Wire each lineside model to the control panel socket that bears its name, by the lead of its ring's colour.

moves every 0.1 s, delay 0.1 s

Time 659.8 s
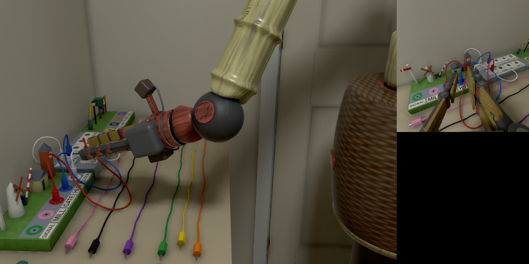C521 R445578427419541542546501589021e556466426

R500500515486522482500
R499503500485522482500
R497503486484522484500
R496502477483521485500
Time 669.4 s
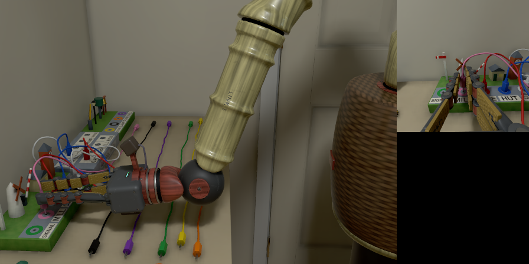C521 R428593408401511506506500600013e545494425

R501503501
R502504501
R502505501
R503507501
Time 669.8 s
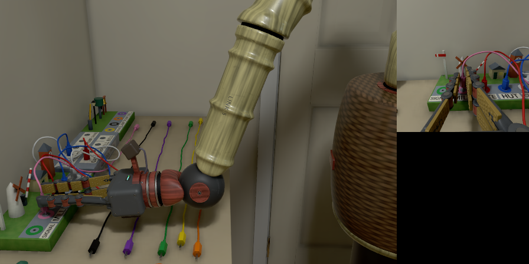C521 R428594408401510506506500600013e544496425

R504508501
R504508501
R505508502
R506510502
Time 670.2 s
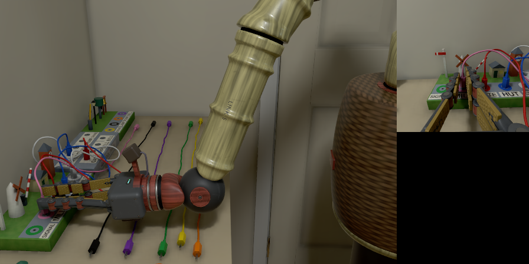C521 R428595408401509506506500600013e544498425

R506512502
R507513502
R507515502
R508516503
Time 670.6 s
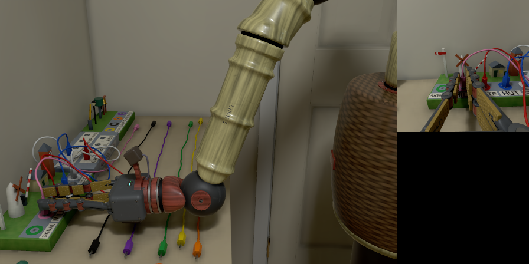C521 R428596408400507506506501600013e543500424

R507516503
R507514503
R507515503
hold
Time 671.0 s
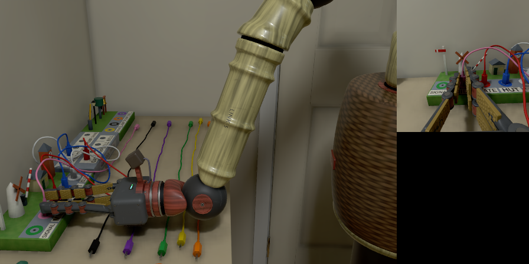C521 R428597408400507506506501600011e543501424

hold
R500499501500500500500
hold
hold
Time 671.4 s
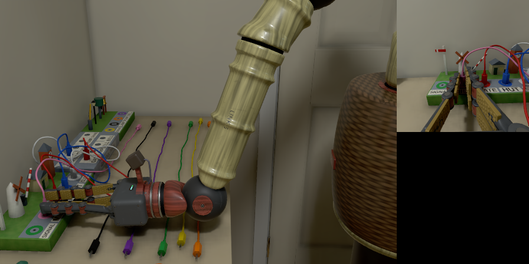C521 R428597408400506506506501600011e543502424

hold
hold
hold
R501497501
hold
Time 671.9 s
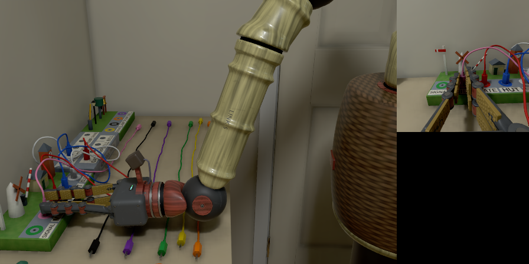C521 R428597408400507506506500600011e543501424

hold
hold
R501498501500500501510
hold
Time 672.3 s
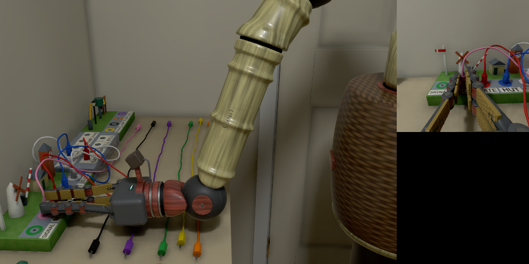C521 R428597408400507506506501600011e543500424

hold
hold
hold
hold
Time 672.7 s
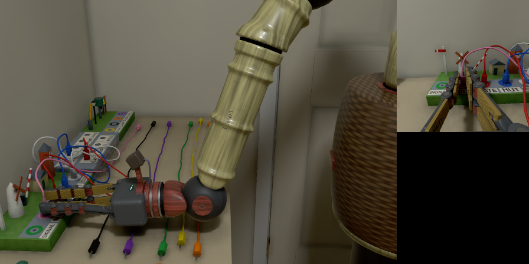C521 R428597408400506506506501600017e543501424

hold
hold
R506496500
R518490498
R530480498499501498500
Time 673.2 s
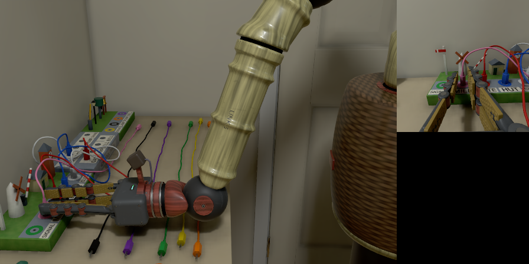C521 R430597408400506506506500600021e544501424

R536464501499504495500
R535452508499508492500
R529456521498515484500
R524469534495522477500
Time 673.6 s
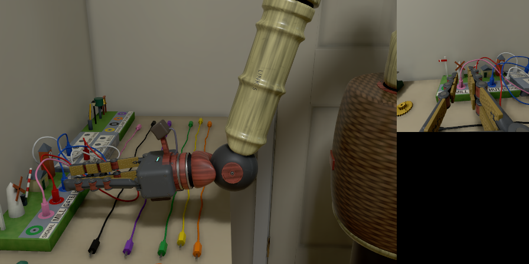C521 R443583409402515513513501599021e553483423

R517480536492527474500
R514487533491529475500
R511490529489530477500
R510491528487531480500
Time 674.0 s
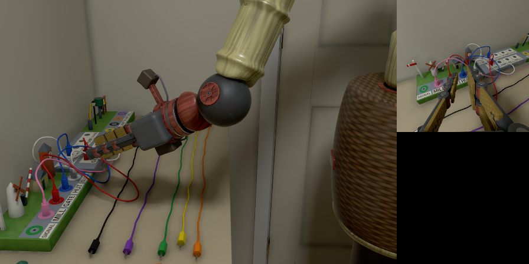C521 R450576423423549541548501588021e558459424

R508492528486532483500
R508493527485532485500
R507495528484533487500
R507495528482533489500
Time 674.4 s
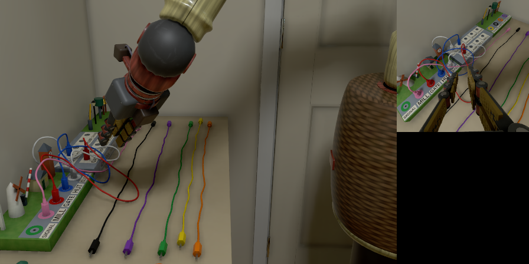C521 R453574434459573555580501559021e551450426

R507496528481533491500
R507495529481533493500
R508496530480533495500
R509496531480533498500
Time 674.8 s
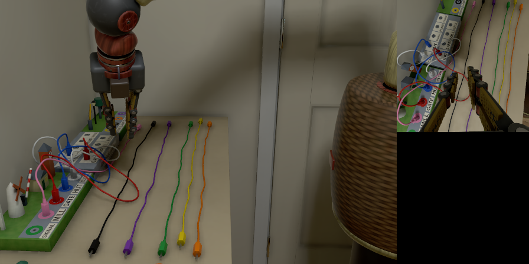C521 R455573445492589545598501518021e543447435

R510496531480533501500
R511497531480533503500
R511497531481533505500
R512498531483533506500
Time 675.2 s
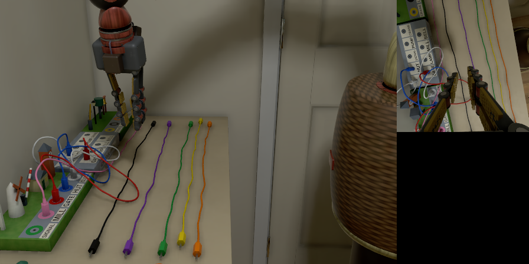C521 R459572457505598518596501471021e541444449

R513498531486533507500
R513499531488534508500
R513499531492536507500
R514499531495537505500
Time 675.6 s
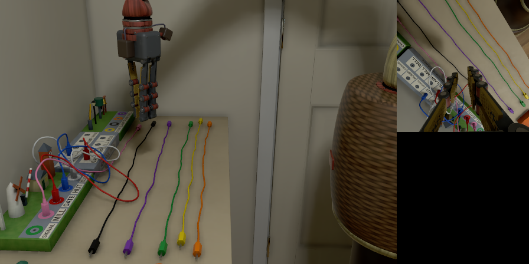C521 R463572469497600497572500430021e547439462

R514499531498537503500
R513500531499537502500
R513500531500537501500
R513500530501537500500
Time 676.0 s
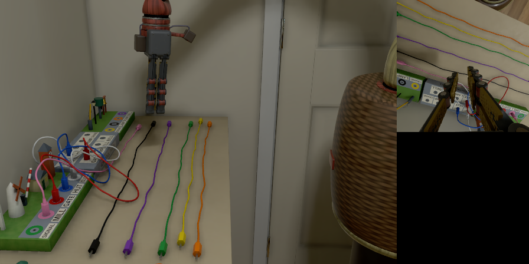C521 R468573482491600497526499404021e553436469

R512499531501538500500
R513500531500538500500
R513501530500538499500
R513501530501537499500
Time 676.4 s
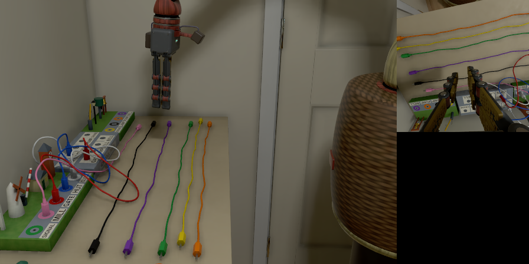C521 R473574494491600501473499404021e555435473

R512501530501537500500
R513501531501538500500
R512501531500538500500
R512502533500538500500
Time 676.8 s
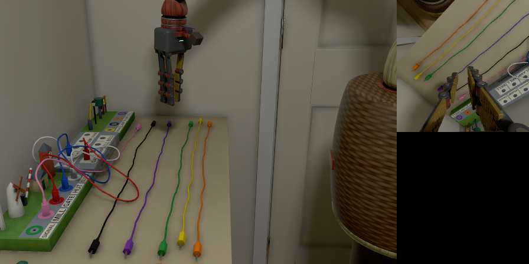C521 R478575507494600506428500431021e556435477

R514504536500538500500
R516506540501537500500
R519512547501536500500
R520521551501533499500
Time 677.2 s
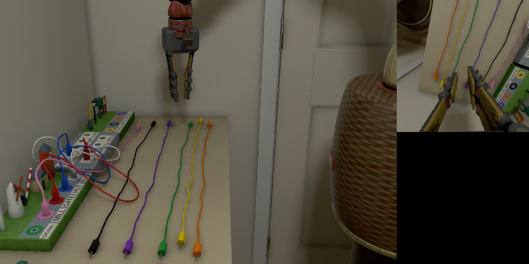C521 R483577522498600508403499476021e556437484

R517534542500524499500
R511544527501514500500
R506542510
R502531501
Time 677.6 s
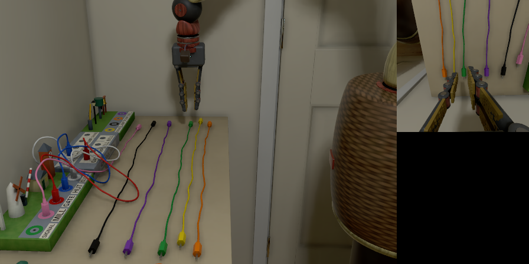C521 R489592538501600507400501507021e552446495

R501515498501500501500
R501505498
hold
hold
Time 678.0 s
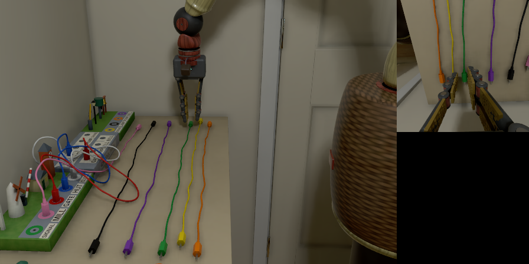C521 R489599538501600508400500508021e550451497

hold
Re487496507
hold
hold
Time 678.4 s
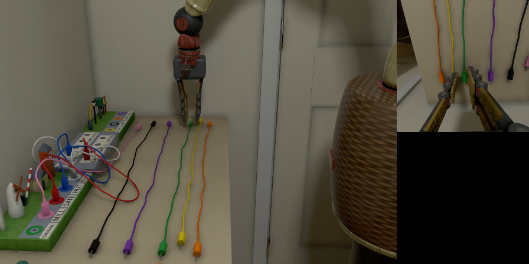C521 R489599538500600508400500507021e549451497

R501499499500499500500
R499500499500498500500
R498501499
R499503499
